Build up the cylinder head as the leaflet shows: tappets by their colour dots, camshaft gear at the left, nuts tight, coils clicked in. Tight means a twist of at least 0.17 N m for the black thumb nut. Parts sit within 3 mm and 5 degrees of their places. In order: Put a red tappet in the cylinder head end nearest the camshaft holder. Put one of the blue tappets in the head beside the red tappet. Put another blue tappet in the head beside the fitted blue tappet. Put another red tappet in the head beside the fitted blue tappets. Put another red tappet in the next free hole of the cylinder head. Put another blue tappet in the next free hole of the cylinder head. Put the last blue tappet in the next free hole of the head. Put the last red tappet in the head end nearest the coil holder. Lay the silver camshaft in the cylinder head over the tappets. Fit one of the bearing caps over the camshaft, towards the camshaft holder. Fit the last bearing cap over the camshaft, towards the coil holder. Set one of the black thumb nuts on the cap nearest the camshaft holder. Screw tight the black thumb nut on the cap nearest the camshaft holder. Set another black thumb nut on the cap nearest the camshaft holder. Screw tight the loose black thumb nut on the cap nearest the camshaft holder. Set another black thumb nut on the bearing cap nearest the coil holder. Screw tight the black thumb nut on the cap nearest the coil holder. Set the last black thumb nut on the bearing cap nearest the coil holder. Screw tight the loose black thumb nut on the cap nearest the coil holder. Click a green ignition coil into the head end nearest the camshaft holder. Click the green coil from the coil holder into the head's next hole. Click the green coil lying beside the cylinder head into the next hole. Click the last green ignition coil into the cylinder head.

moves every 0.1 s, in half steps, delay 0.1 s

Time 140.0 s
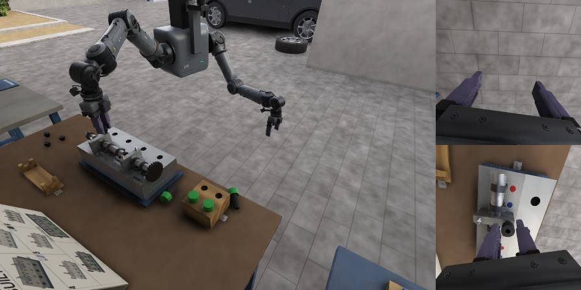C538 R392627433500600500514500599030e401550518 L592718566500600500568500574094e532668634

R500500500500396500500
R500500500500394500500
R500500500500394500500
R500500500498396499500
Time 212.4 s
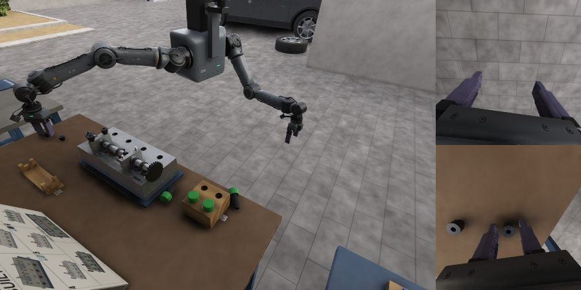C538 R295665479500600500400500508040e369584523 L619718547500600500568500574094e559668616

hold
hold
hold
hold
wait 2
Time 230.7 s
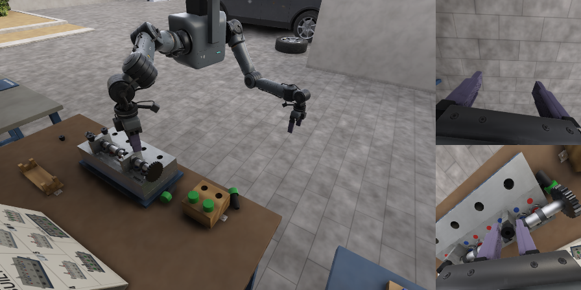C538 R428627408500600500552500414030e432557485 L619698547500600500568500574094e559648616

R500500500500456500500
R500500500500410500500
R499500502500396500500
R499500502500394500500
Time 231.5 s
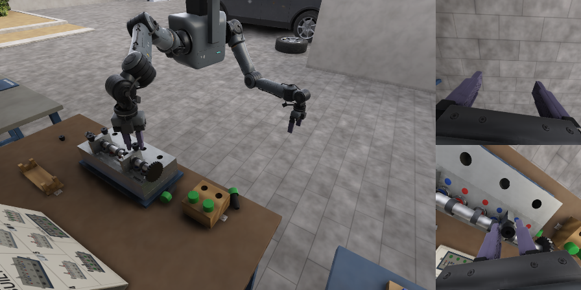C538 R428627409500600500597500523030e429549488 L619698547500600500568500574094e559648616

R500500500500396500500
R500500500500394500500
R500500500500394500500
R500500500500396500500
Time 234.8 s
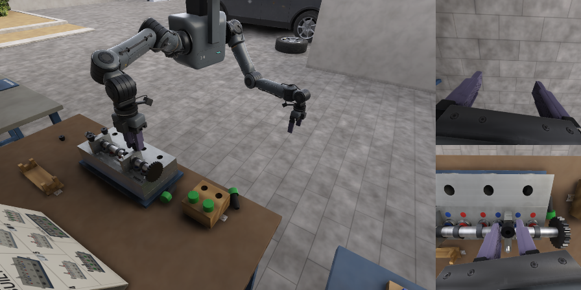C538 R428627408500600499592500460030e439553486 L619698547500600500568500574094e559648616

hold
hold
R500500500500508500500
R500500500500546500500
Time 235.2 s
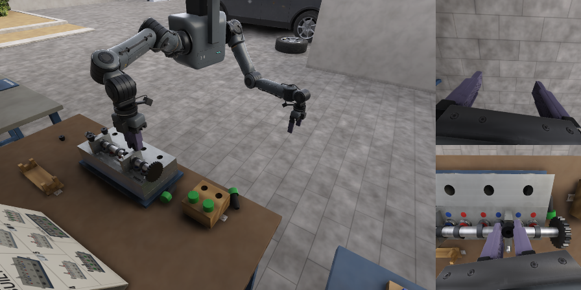C538 R428627408500600500591500460022e439553486 L619698547500600500568500574094e559648616

R501500498500586500500
R501500498500602500500
R500500500500606500500
R500500500498606499500
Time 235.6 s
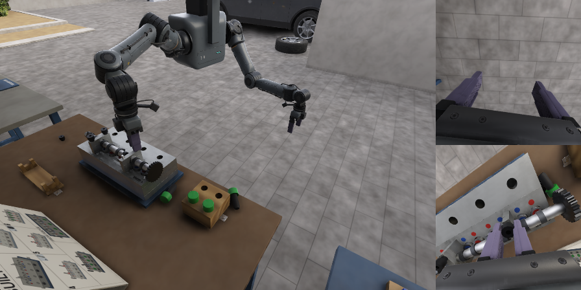C538 R428627408499600500550500413022e440549487 L619698547500600500568500574094e559648616

R500500500498606499500
R500500500500606500500
R500500500498606499500
R500500500498606499500
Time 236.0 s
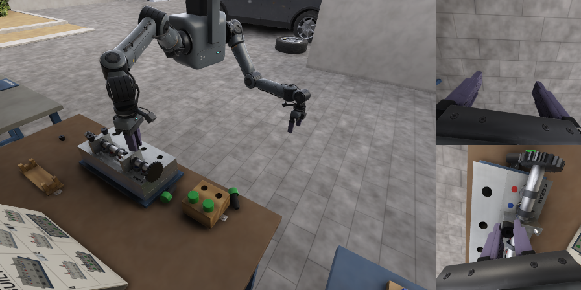C538 R428627408499600500471500404022e440544490 L619698547500600500568500574094e559648616

R500500500500604500500
R500500500498604499500
R500500500498606499500
R500500500500606500500
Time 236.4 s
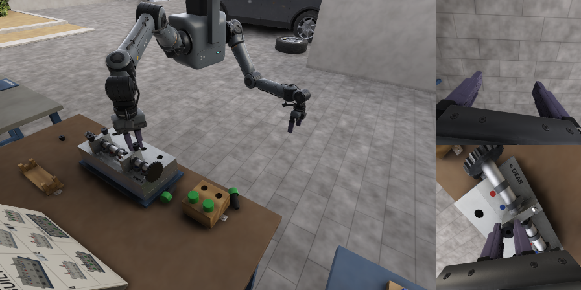C538 R428627408500600500411500455022e437540492 L619698547500600500568500574094e559648616

R500500500500604500500
R500500500500604500500
R500500500500606500500
R500500500500606500500
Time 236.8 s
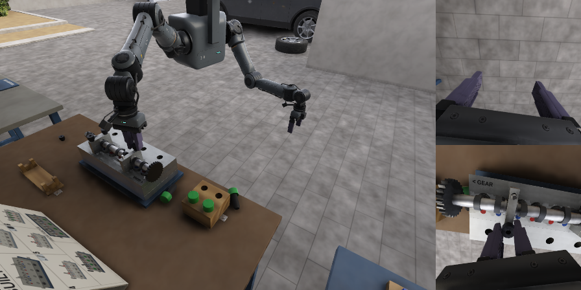C538 R428627408500600500406500534022e434539493 L619698547500600500568500574094e559648616

R500500500500606500500
R500500500500604500500
R500500500500604500500
R501500498500606500500
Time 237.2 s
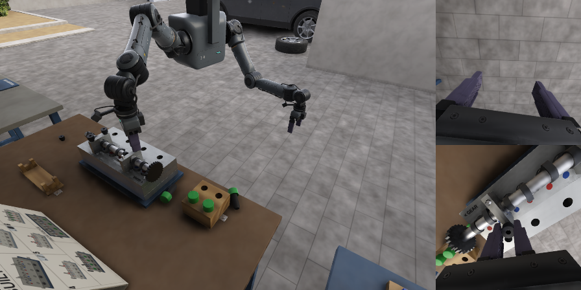C538 R428628408500600500460500592022e432541492 L619698547500600500568500574094e559648616

R501500498500606500500
R501500498500606500500
R501500498500604500500
R501500498498604499500
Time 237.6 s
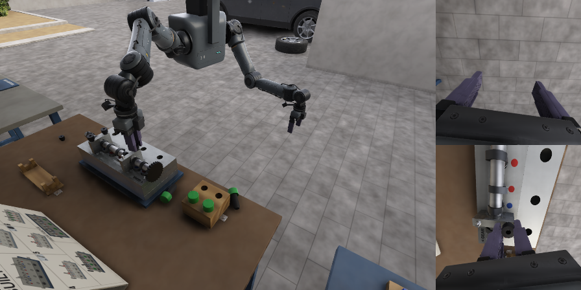C538 R428628409500600500539500592022e430544490 L619698547500600500568500574094e559648616

R501500498498606499500
R501500498500606500500e500514493
R501500498500604500500
R501500498500604500500
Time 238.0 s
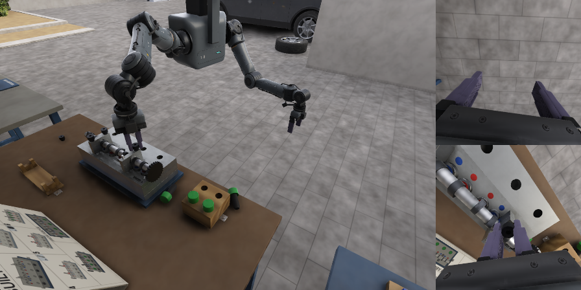C538 R428628409500600500594500535022e429548488 L619698547500600500568500574094e559648616

R501500498500606500500
R501500498500606500500
R501500498500606500510e502518494
R501500498500606500508
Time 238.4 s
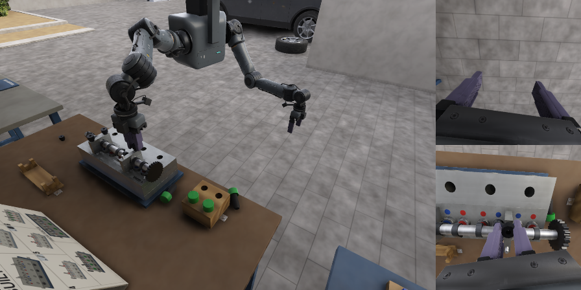C538 R428628409500600500590500456022e430553486 L619698547500600500568500574094e559648616

R501500498500598500500
R500500500500560500500
R500502500500520500500
hold
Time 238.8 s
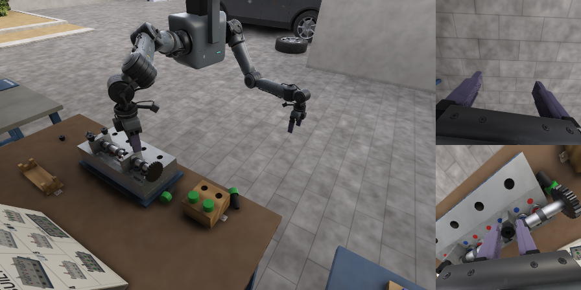C538 R428628408500600500552500414030e432557485 L619698547500600500568500574094e559648616

R500500500
hold
hold
R500500500500454500500
R500500500500410500500
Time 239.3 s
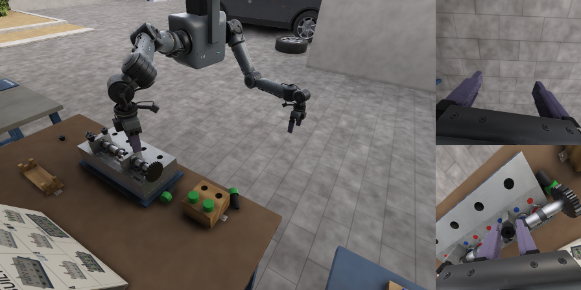C538 R428628408500600500555500417030e432557485 L619698547500600500568500574094e559648616

R500500500499396502500
R500500500499394502500
R500498500500394500500
R500500500500394500500
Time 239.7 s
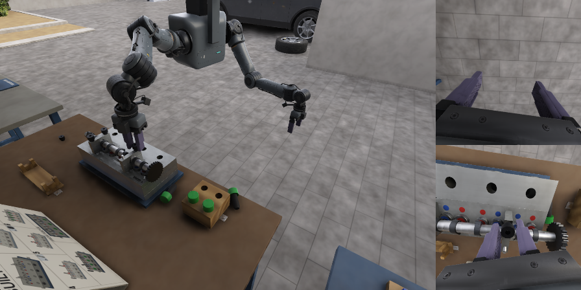C538 R428628408500600500598500482030e430552487 L619698547500600500568500574094e559648616

R498500499500394500500
R500500500500396500500
R500500500500396500500
R500498500500394500500
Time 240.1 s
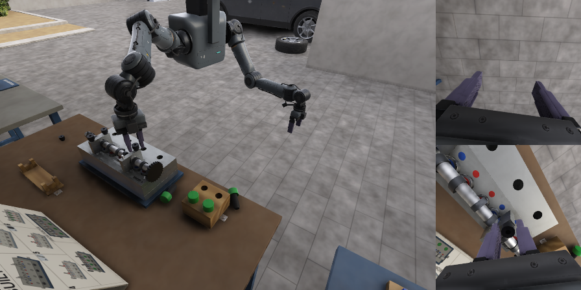C538 R428628408500600500581500559030e429547489 L619698547500600500568500574094e559648616

R500498500500394500500
R500500500500396500500
R500500500500396500500
R500500500500394500500
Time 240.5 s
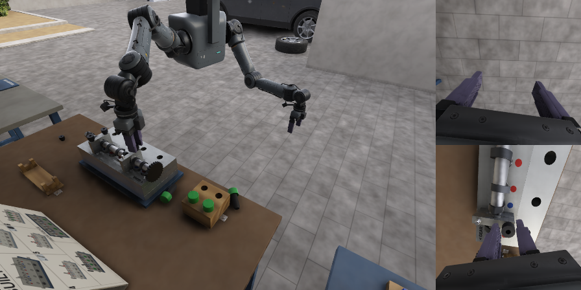C538 R428628408500600500513500599030e430543491 L619698547500600500568500574094e559648616

R500500500500394500500
R500500500500396500500
R500500500500396500500
R500500500498394499500
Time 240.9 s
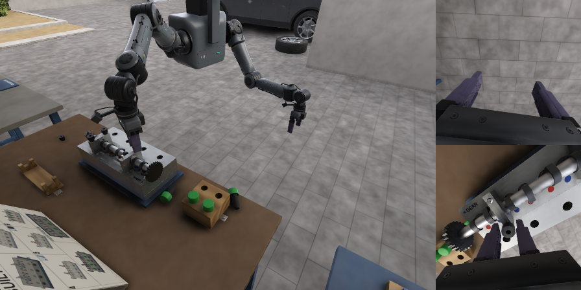C538 R428628409500600501437499578030e432540492 L619698547500600500568500574094e559648616

R500500500498394499500
R500500500500396500500
R501500498500396500500
R498500499500396500500e519508495
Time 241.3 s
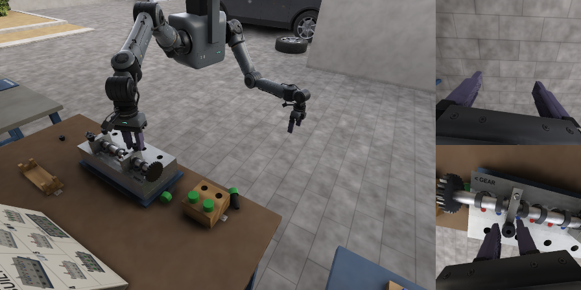C538 R428628409500600500400500508030e435539492 L619698547500600500568500574094e559648616

R498500499500396500500
R502500501500394500500
R502500501500394500500
R500500500501394498500
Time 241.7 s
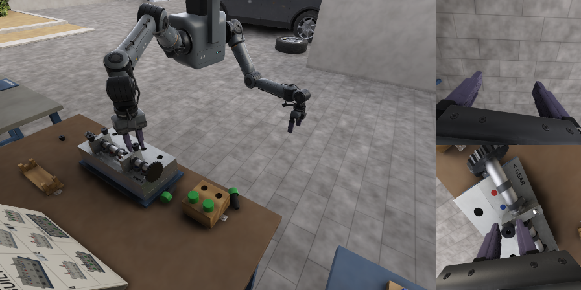C538 R428628408499600500426499433030e439541491 L619698547500600500568500574094e559648616

R500500500501396498500
R500500500500396500500
R500500500500394500500
R500500500500394500500
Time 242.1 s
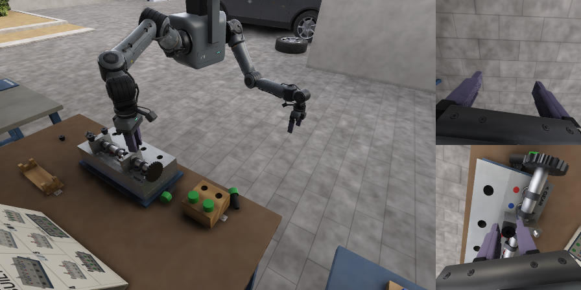C538 R428628408500600500498500400030e440545489 L619698547500600500568500574094e559648616

R500502500500396500500
R500502500501396498500
R500500500503396500500
R500500500500402500500e496516495
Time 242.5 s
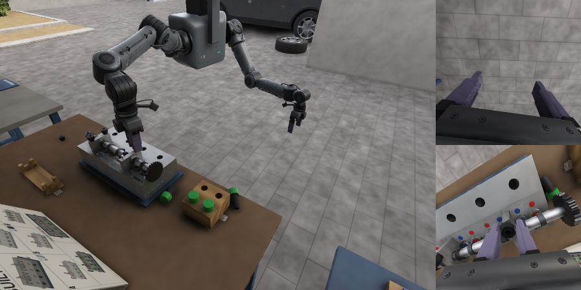C538 R428628408500600500571500430030e439551487 L619698547500600500568500574094e559648616

R500500500500440500500
R502500501500480500500
hold
R500500500500500500482
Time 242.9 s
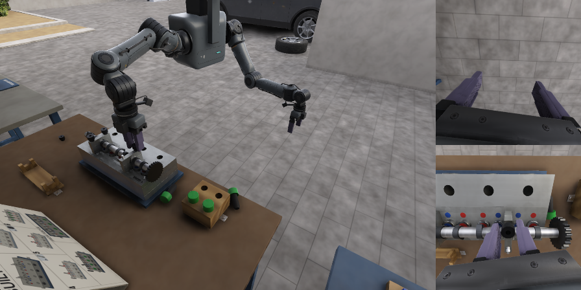C538 R428628409500600500592500460030e439553486 L619698547500600500568500574094e559648616

hold
hold
hold
R500500500500508500500
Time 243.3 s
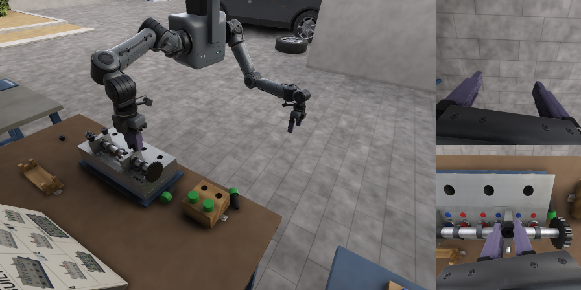C538 R428628409500600500592500460023e439553486 L619698547500600500568500574094e559648616

R501500498500546500500
R501500498500586500500
R500500500500604500500
R500500500500606500500
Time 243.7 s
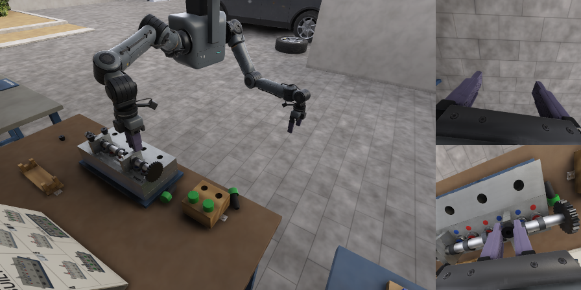C538 R428628409500600500566500425022e439550487 L619698547500600500568500574094e559648616

R500500500500606500500
R500500500500606500500
R500500500500606500500
R500500500500606500500
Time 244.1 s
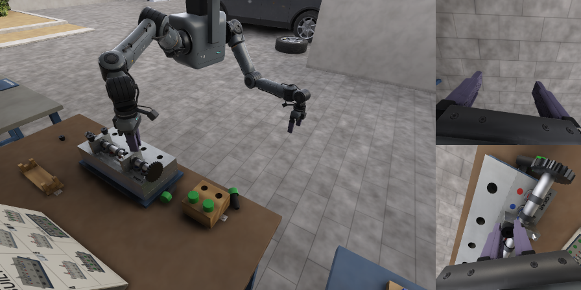C538 R428628408500600500491500400022e440545489 L619698547500600500568500574094e559648616

R500500500500604500500
R500500500500604500500
R500500500500606500500
R500500500500606500500
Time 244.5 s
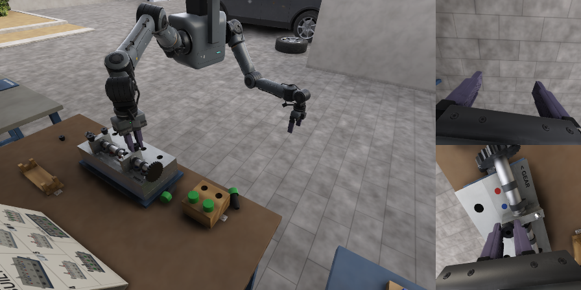C538 R428628408500600500421500438022e438541491 L619698547500600500568500574094e559648616

R500500500500604500500
R500500500499606502500
R500500500499606502500
R500500500500604500500
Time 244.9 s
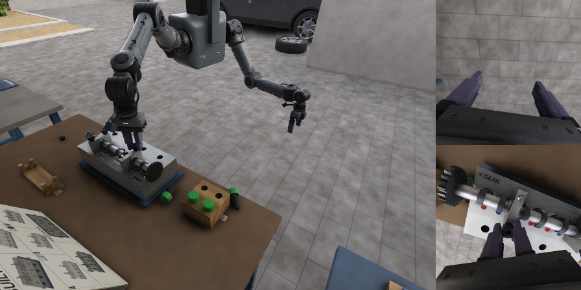C538 R428628408500600500401500515022e435539492 L619698547500600500568500574094e559648616

R500500500500606500500
R500500500500606500500
R500500500500604500500
R501500498500604500500
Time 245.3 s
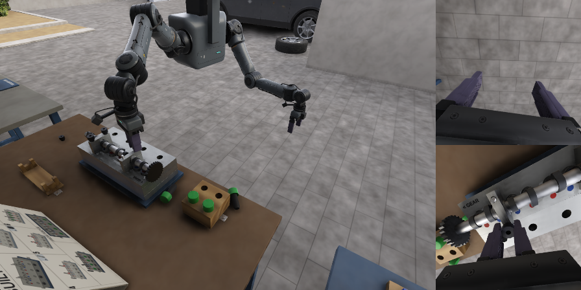C538 R428628408500600500443500582022e432540492 L619698547500600500568500574094e559648616

R501500498500606500500
R501500498500606500500
R501500498500604500500
R501500498500604500500
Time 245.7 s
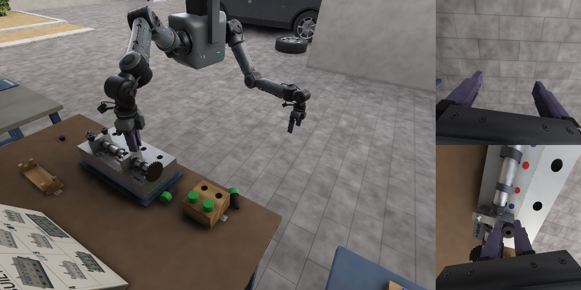C538 R428628409500600500520500598022e430544491 L619698547500600500568500574094e559648616

R501500498500606500500e496512495
R501500498500606500500
R501500498500604500500
R501500498500604500500
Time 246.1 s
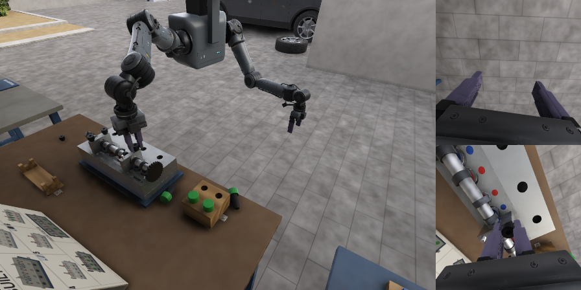C538 R428628409500600500585500553022e429547489 L619698547500600500568500574094e559648616

R501500498500606500500
R501500498499606502500
R501500498499606502500
R501500498500606500510e504516495
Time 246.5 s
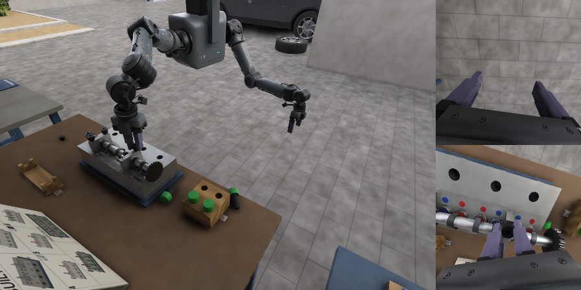C538 R428628409500600500597500475022e430552487 L619698547500600500568500574094e559648616

R501500498500604500507
R501500498500596500500
R498500499500560500500
R500500500500522500500
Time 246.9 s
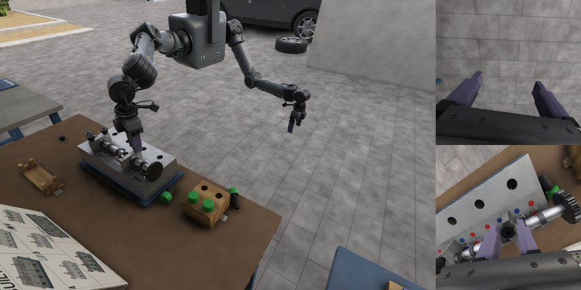C538 R428628408500600500555500416032e432557485 L619698547500600500568500574094e559648616

R500500500
hold
hold
hold
R500500500500454500500
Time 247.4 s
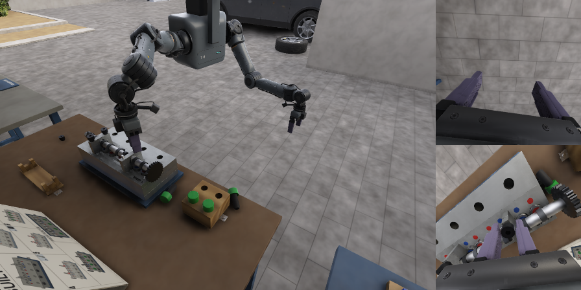C538 R428628408500600500551500414029e432557485 L619698547500600500568500574094e559648616

R500500500500408500500e482468514
R500500500500394500500
R500500500500394500500
R500500500500394500500
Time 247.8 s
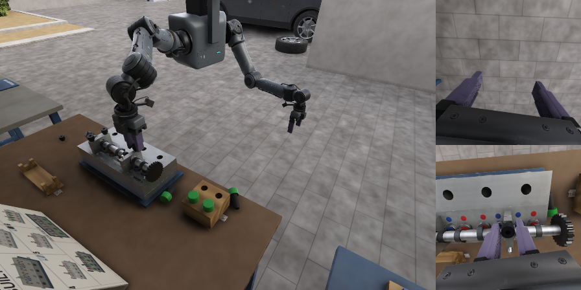C538 R428628408500600500593500463029e430552487 L619698547500600500568500574094e559648616

R500498500500394500500
R500498500500394500500
R498500499500394500500
R500500500500394500500
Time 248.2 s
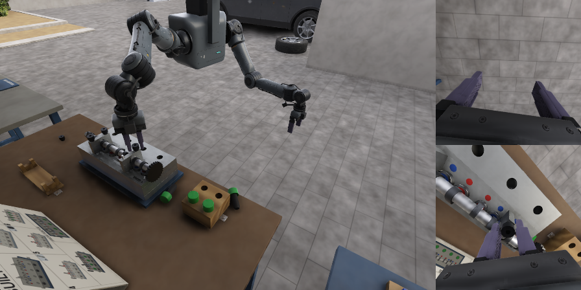C538 R428628408500600500591500542029e430547489 L619698547500600500568500574094e559648616

R500500500500396500500
R500500500500396500500
R500500500498394499500
R500500500498394499500
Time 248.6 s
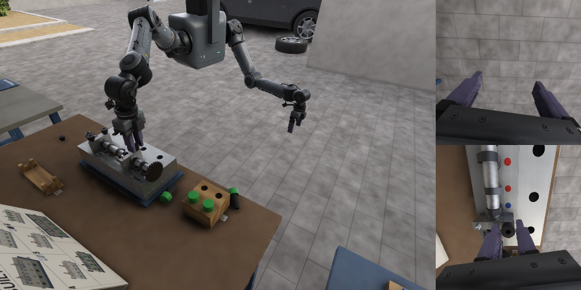C538 R428628408500600500532500595029e431543491 L619698547500600500568500574094e559648616

R500500500500394500500
R500500500500394500500
R500500500500394500500
R500498500500396500500
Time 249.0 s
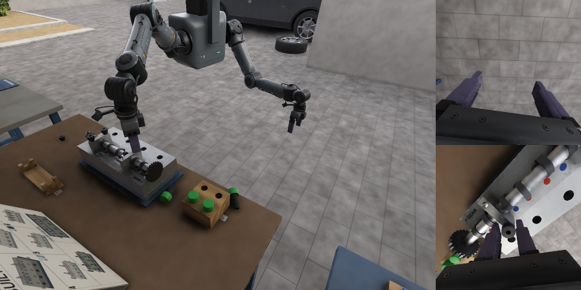C538 R428628409500600500452500588029e432540492 L619698547500600500568500574094e559648616

R500500500500396500500
R500500500500394500500
R500500500500394500500
R500500500500394500500
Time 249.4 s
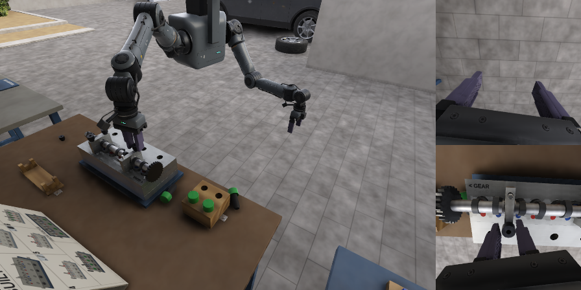C538 R428628409500600500403500526029e435539492 L619698547500600500568500574094e559648616

R500500500498402499500
R500500500498440499500
R500500500500480500500
hold
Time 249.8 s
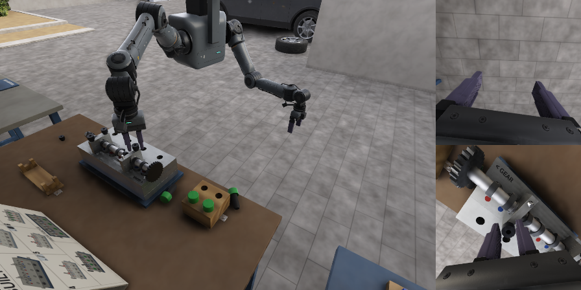C538 R428628409500600500405500469029e437540492 L619698547500600500568500574094e559648616

R500500500500500500483
hold
hold
hold
hold
